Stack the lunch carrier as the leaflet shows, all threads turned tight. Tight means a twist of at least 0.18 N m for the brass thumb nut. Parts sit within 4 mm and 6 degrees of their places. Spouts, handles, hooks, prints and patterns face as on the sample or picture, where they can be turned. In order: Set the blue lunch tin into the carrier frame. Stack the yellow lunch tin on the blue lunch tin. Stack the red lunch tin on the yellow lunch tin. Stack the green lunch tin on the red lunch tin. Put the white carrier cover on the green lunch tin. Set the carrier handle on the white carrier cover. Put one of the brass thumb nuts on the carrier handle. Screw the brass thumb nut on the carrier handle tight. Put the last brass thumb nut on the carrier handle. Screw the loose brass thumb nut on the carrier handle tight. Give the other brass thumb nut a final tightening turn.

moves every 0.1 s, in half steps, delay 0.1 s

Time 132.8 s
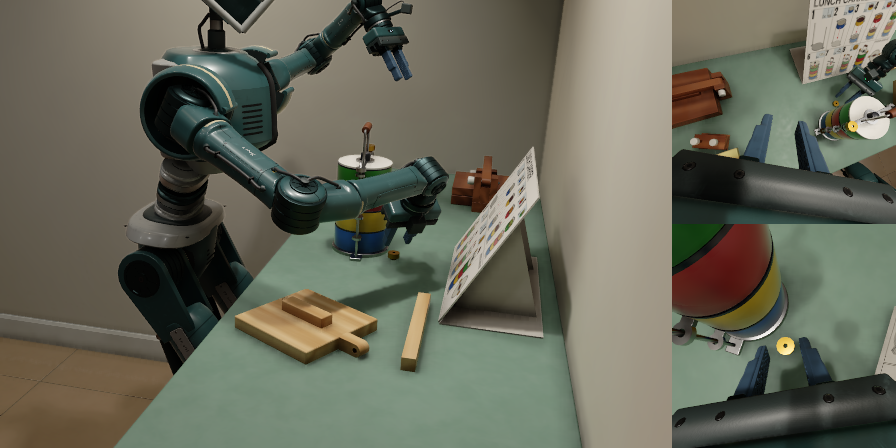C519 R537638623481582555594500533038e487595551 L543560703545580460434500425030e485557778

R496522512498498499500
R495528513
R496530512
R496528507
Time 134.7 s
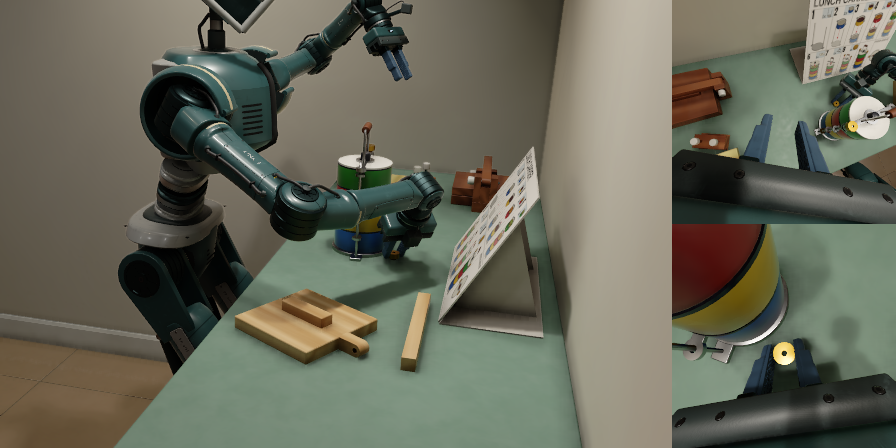C519 R536647626481582554594500534025e487599553 L543560703545580460434500425030e485557778

R499450479500492500500
R497430467500488500500
R493418456500484500500
R486410452500480500500
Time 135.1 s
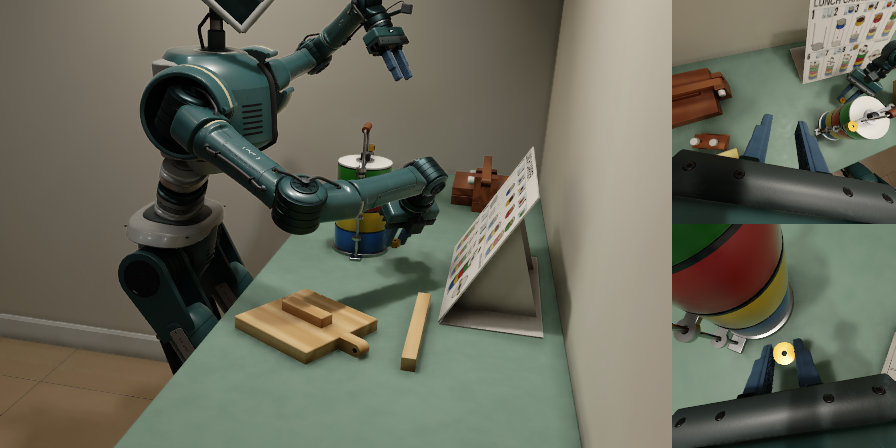C519 R535637622478582553592500538025e487594550 L543560703545580460434500425030e485557778

R480408456499478502500
R474406464499476502500
R469404473500476500500
R466402483500476500500e506450492
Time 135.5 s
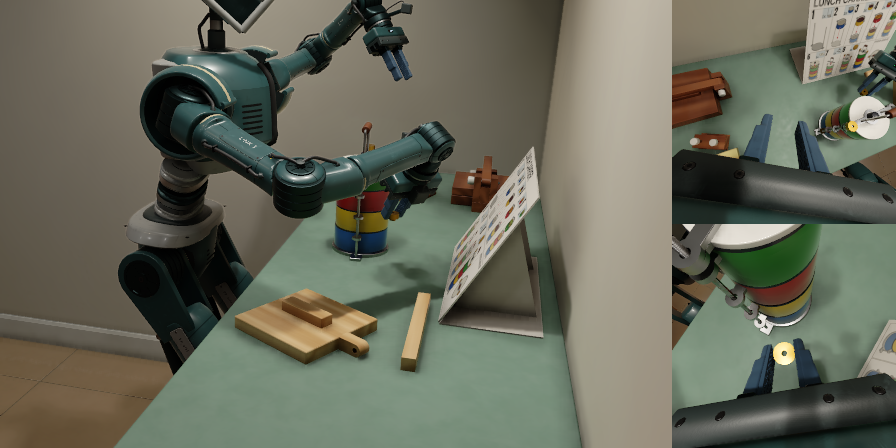C519 R532617613471582549585500552025e487585546 L543560703545580460434500425030e485557778

R463404494499476502500e509440496
R457408509499476502500e508434497
R455416522499476502500e510428503
R455434535500478500500e514446512
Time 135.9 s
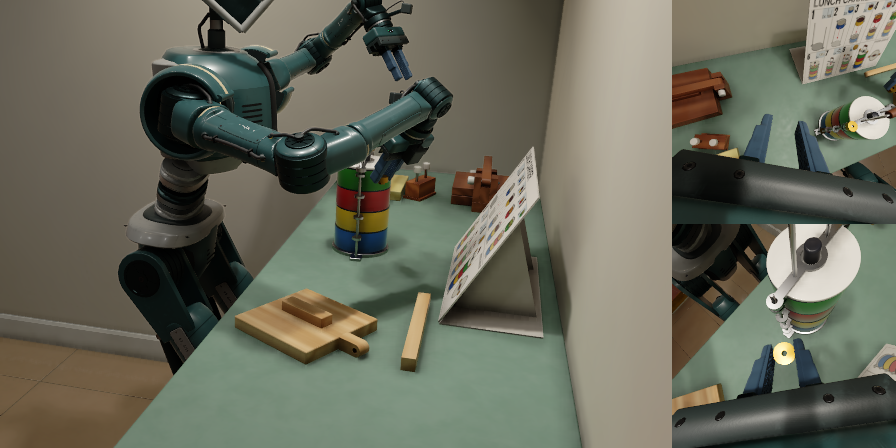C519 R524597612463582543575499566025e488573545 L543560703545580460434500425030e485557778

R458456546500482500500e517470520
R467484546502486501500e518490523
R480504539502492501500
R490514524
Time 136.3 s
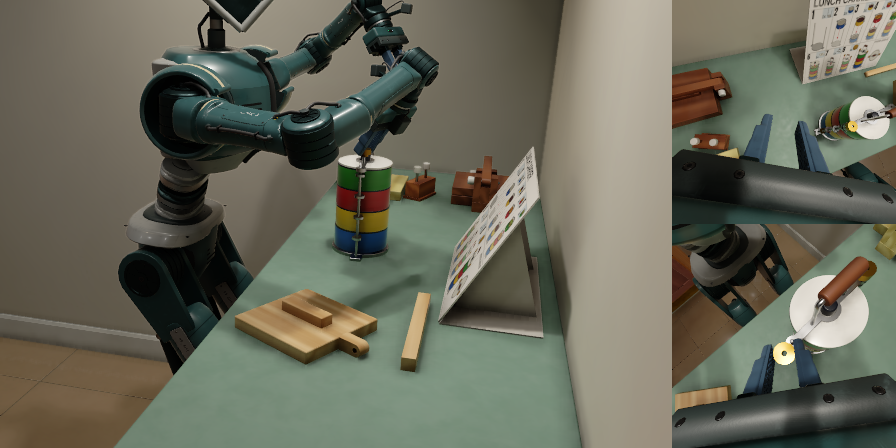C519 R516587621457582538566499576025e491565548 L543560703545580460434500425030e485557778

R497512514500498500500
hold
R502502501
hold
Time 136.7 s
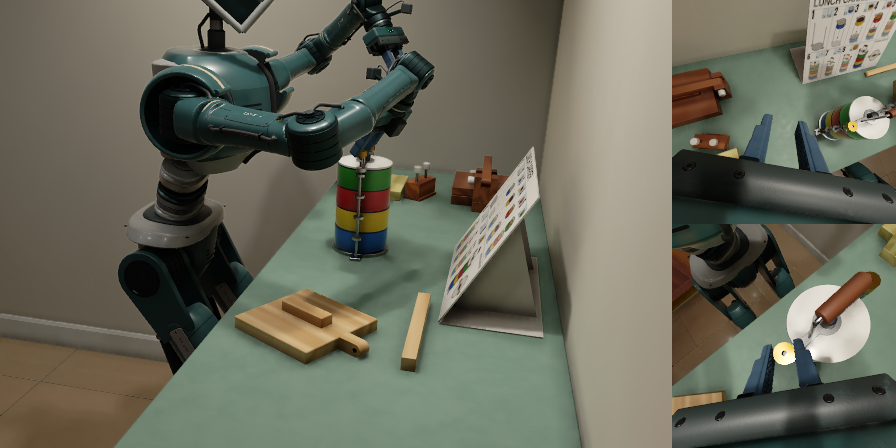C519 R515589624456582537564499577025e493566550 L543560703545580460434500425030e485557778

hold
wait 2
R500502500
R501504498
R501508498501500503500
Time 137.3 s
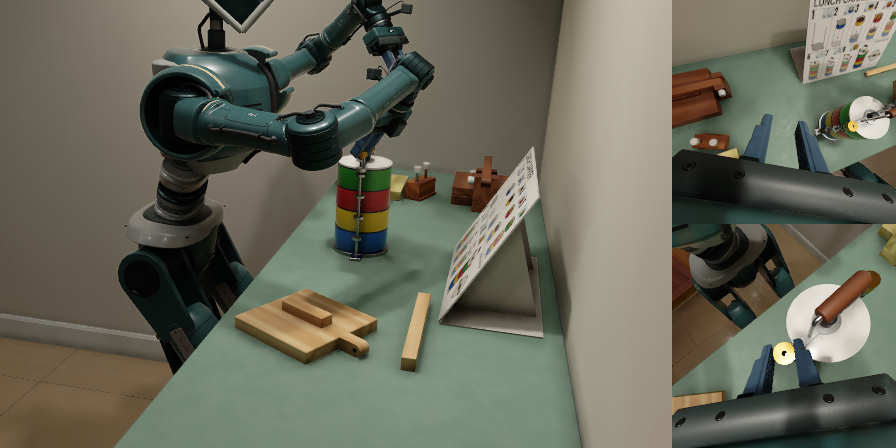C519 R515590624456582537564499577025e493567550 L543560703545580460434500425030e485557778

R501510498
R500512500
R502512501
R500512500
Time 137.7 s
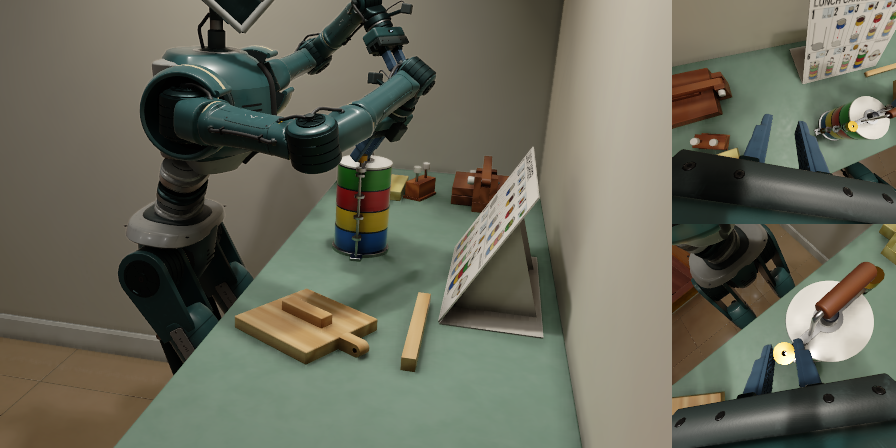C519 R515592624455581538564500577025e493568550 L543560703545580460434500425030e485557778

R500510500
R500508500
R500506500
R500500500500500500500
hold
